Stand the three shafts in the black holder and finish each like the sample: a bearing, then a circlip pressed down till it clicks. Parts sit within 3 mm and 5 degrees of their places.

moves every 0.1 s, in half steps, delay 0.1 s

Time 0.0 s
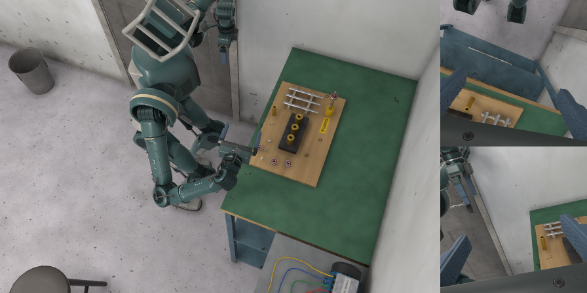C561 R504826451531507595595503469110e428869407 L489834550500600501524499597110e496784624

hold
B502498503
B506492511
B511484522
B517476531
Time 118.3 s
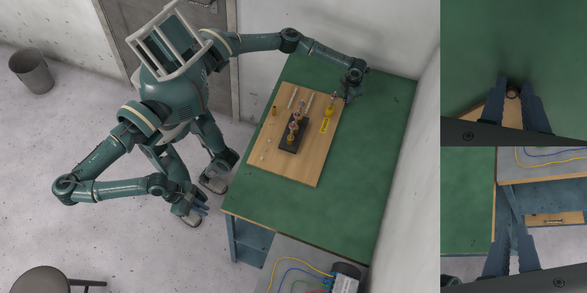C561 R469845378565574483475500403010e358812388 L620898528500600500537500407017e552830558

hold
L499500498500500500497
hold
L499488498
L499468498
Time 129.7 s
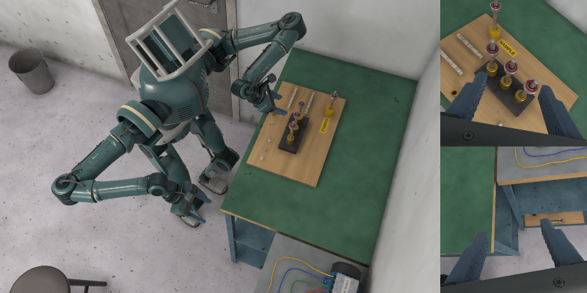C561 R469845378565574483475500403064e358811388 L541837482570570513519500402064e550784531

hold
hold
hold
hold
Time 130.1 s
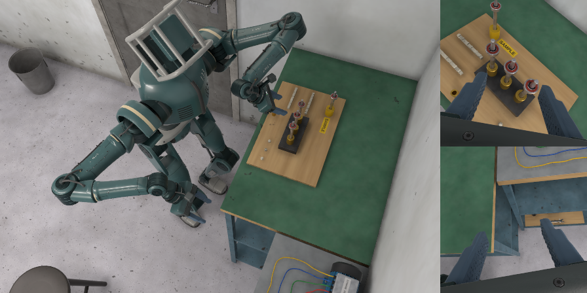C561 R469845378565574483475500403064e358811388 L541837482570570513519500402064e550784531

hold
hold
hold
hold
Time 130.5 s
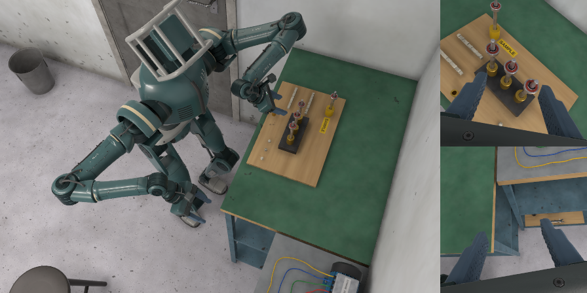C561 R469845378565574483475500403064e358811388 L541837482570570513519500402064e550784531

done
